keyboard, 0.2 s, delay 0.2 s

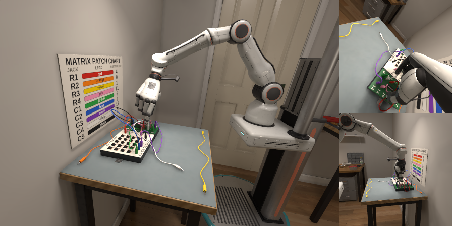R -82 308 769, -14 98 16, -13 14 -98, 47, tips 21 19 177, 21 113 178, 9 62 106, -14 57 94, -30 56 84. Base. Camera 413, 3 34 94, 100 -9 0

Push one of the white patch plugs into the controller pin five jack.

> a2 f8 w2 e2 l1 x1
